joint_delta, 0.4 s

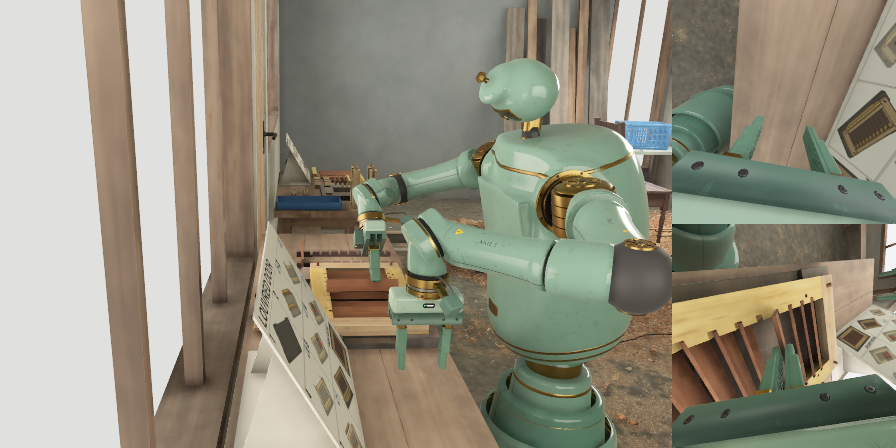R joints 73 45 -70 122 105 -72 90, 425 -44 74, -1 64 -77, -1 77 64, 5. L joints 93 81 -82 127 122 -108 -10, 399 362 84, 0 0 -100, 100 1 0, 56. Torso joints 229. Base. Camera 598 1220 553, -6 -96 -27, -100 6 2

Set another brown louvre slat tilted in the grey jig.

R485471484486459508511495 L500500500500500500499500 B500500500
